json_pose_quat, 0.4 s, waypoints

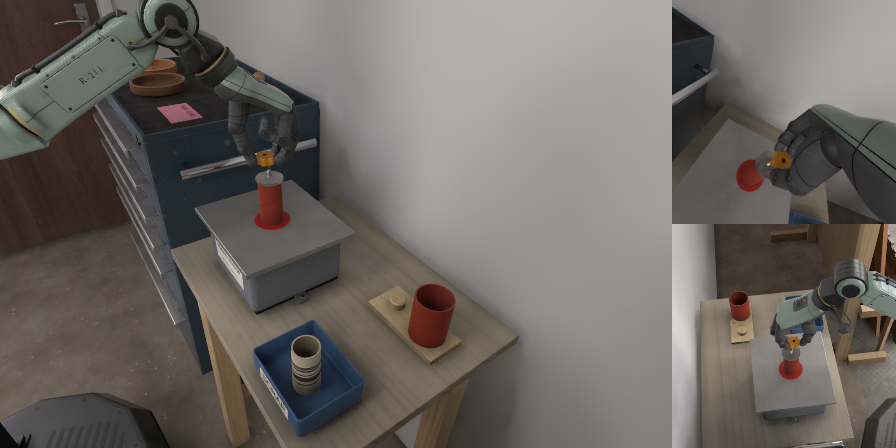R 596 130 275, 0 0 -100, 97 26 0, 25, tips 20 32 149, 32 76 150, 8 77 151, -13 52 68. Camera 588 -554 593, 17 81 -57, 98 -18 3
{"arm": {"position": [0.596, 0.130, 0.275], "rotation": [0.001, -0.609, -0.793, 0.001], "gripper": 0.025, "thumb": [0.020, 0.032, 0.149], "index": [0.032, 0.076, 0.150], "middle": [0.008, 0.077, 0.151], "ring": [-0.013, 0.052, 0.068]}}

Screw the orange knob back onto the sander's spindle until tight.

{"arm": {"position": [0.599, 0.138, 0.268], "rotation": [0.001, -0.609, -0.793, -0.001], "gripper": 0.011, "thumb": [0.022, 0.055, 0.142], "index": [0.029, 0.067, 0.147], "middle": [0.007, 0.066, 0.146]}}
